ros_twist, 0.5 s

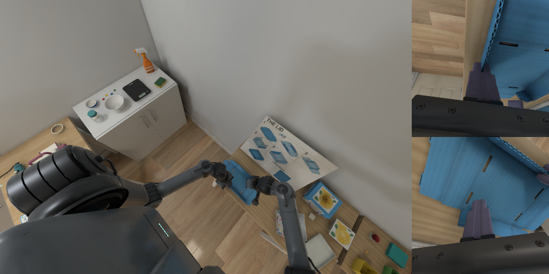R 439 -88 52, 0 17 -98, -62 77 13, 0. L 349 -8 31, 5 -43 -90, 100 -1 6, 2. Base. Camera 202 42 936, 29 28 -92, 71 -71 0

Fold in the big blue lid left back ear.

right_twist: {linear: {x: -0.188, y: -0.087, z: 0.017}, angular: {x: -0.01, y: 0.10, z: -0.54}}
right_gripper: {position: 0.000}
left_twist: {linear: {x: 0.000, y: 0.000, z: 0.000}, angular: {x: 0.00, y: 0.00, z: 0.00}}
left_gripper: {position: 0.000}
cmd_vel: {linear: {x: 0.000, y: 0.000}, angular: {z: 0.000}}
